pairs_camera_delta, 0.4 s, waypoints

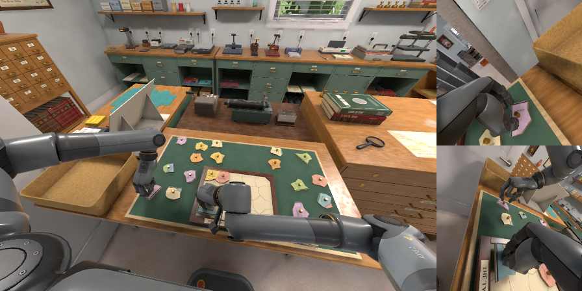R -43 231 560, -1 71 70, -75 -47 46, 2, tips 16 39 124, 24 56 125, 6 58 124, -13 42 56. L -294 175 621, 0 71 71, 15 -70 70, 28, tips 17 -25 124, 26 -69 125, 6 -69 125, -13 -40 66. Base. Camera 1441, 0 -71 -71

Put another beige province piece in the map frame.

R: position x=-1 y=+4 z=+3 rotation rx=+0.1 ry=-0.6 rz=-0.6 grip=-2 thumb thumb_x=+2 thumb_y=+11 thumb_z=-3 index index_x=-1 index_y=-5 index_z=-2 middle middle_x=+0 middle_y=-5 middle_z=-2 ring ring_x=+0 ring_y=+0 ring_z=+0 | L: position x=-1 y=+5 z=+6 rotation rx=+0.3 ry=-0.3 rz=+0.2 grip=-9 thumb thumb_x=+0 thumb_y=-5 thumb_z=+0 index index_x=+0 index_y=+5 index_z=+0 middle middle_x=+0 middle_y=+5 middle_z=+0 ring ring_x=+0 ring_y=+0 ring_z=+0 | base forward=+0 left=+0 turn_left=+0.0
